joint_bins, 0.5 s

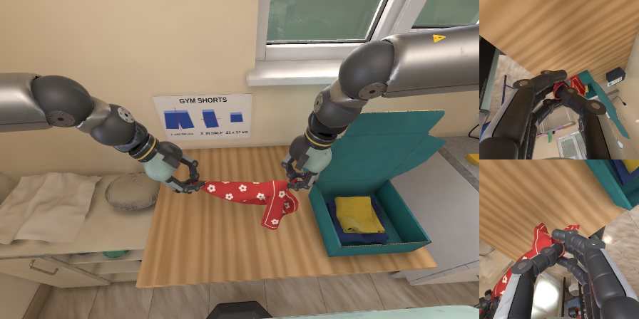R joints 130 43 -121 129 -64 19 -55, 435 -170 291, 4 11 -99, -66 -74 -11, 0, tips 0 -3 144, 23 -1 144, 0 13 149, -23 0 145. L joints 123 51 -121 128 -43 17 -43, 443 97 287, 3 -49 -87, 82 -48 30, 0, tips 0 3 144, 23 2 144, 0 -12 150, -23 4 144. Torso joints 835. Base. Camera 134 -4 720, 66 -4 -75, -6 -100 0

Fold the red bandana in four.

130 136 128 130 139 132 65 0 128 128 128 128 128 128 128 128 128 128 128 128 134 140 122 131 133 135 51 0 128 128 128 128 128 128 128 128 128 128 128 128 128 128 128 128
